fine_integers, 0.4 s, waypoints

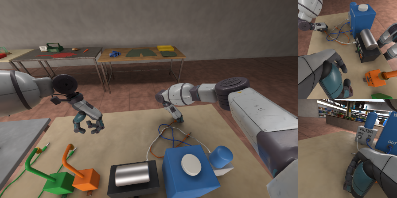R 648 -317 844, 4 -38 -92, -96 -28 7, 0, tips 25 48 132, 28 68 135, 9 55 81. L 450 257 1073, -40 32 -86, -14 90 41, 10, tips 24 -37 133, 26 -80 135, 9 -54 93. Base. Camera 127 -9 1548, 75 -9 -65, -11 -99 0
64789,-31672,84354,22690,-16841,3866,0,2453,4803,13220,2774,6783,13456,878,5538,8056,45004,25740,107329,3080,-26916,-5359,1000,2386,-3662,13300,2628,-7979,13508,890,-5424,9283,0,0,0

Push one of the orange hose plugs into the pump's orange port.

65018,-31950,84923,22720,-16826,3984,1396,2359,3397,13315,2560,8200,13581,880,5411,9260,44890,25668,107464,3088,-26938,-5364,1000,2369,-3677,13301,2630,-7974,13513,891,-5431,9209,-38,-23,-5
